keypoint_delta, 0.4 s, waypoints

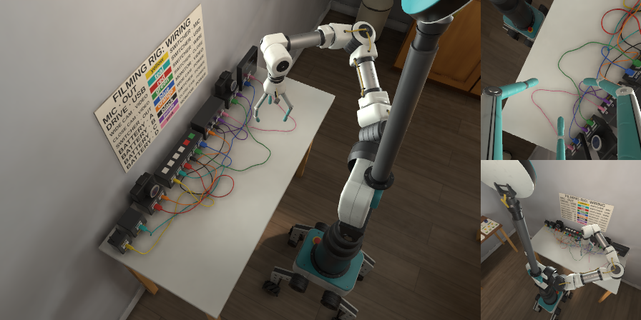R 129 1152 947, -1 100 1, -88 -1 47, 108, tips 0 -61 199, 52 30 200, -52 30 199. Base. Camera 1367, 0 85 53, 100 0 0

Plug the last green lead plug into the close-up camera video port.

R501498500506498496498501500t500500500i500500500m500500500 B500500500
